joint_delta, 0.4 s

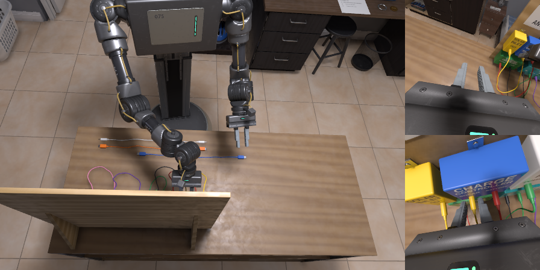R joints 51 -6 -38 61 -6 -80 53, 741 -41 186, 57 -9 -82, -17 -99 -1, 26. L joints 17 7 -10 127 -21 -89 33, 578 211 274, 82 -1 -58, -1 -100 0, 25. Torso joints 840. Base. Camera 1006 -93 1261, -44 13 -89, 16 98 7

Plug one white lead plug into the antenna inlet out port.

R481515501571495460498500 L504506489500496497516500
